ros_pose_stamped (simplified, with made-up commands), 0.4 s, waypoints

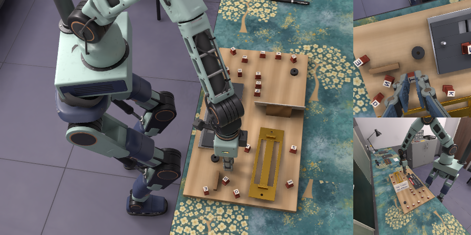R 368 -337 52, 1 0 -100, 21 98 0, 14. Camera 319 -952 1270, -6 54 -84, 99 -5 -11
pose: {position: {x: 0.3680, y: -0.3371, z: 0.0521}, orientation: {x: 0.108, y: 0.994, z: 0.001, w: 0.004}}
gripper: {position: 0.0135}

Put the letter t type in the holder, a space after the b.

pose: {position: {x: 0.3681, y: -0.3366, z: 0.0633}, orientation: {x: 0.105, y: 0.994, z: 0.000, w: 0.003}}
gripper: {position: 0.0103}
